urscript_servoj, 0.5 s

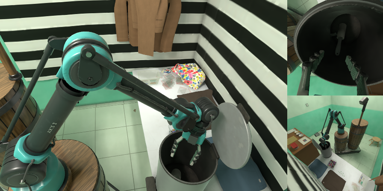R joints -50 38 135 -12 107 -55, 614 372 322, -4 -35 -93, 97 21 -12, 75. Camera 704 -61 1104, -40 58 -71, 82 58 1
servoj([-0.8814, 0.6566, 2.3624, -0.2067, 1.8722, -0.9544])
rq_move(90)

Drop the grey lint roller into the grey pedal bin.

servoj([-0.8679, 0.4681, 2.1198, -0.2157, 1.8746, -0.9675])
rq_move(0)
